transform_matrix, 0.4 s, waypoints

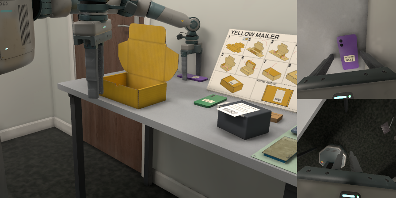R 459 -225 182, 0 0 -100, 0 -100 0, 26. L 666 674 15, 6 -4 -100, 53 85 0, 110. Base. Camera 699 -920 403, -15 94 -31, 99 17 2
right matrix: 1.000 -0.002 0.000 0.459 -0.002 -1.000 -0.001 -0.225 0.000 0.001 -1.000 0.182; gripper: 0.026
left matrix: -0.847 0.529 0.059 0.666 0.528 0.849 -0.036 0.674 -0.069 0.001 -0.998 0.015; gripper: 0.110
base: 0.000 0.000 0.000

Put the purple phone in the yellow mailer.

right matrix: 1.000 -0.009 0.004 0.459 -0.009 -1.000 0.002 -0.225 0.004 -0.002 -1.000 0.182
left matrix: -0.840 0.539 0.065 0.665 0.537 0.843 -0.040 0.674 -0.076 0.001 -0.997 0.015; gripper: 0.062
base: 0.001 0.000 -0.001
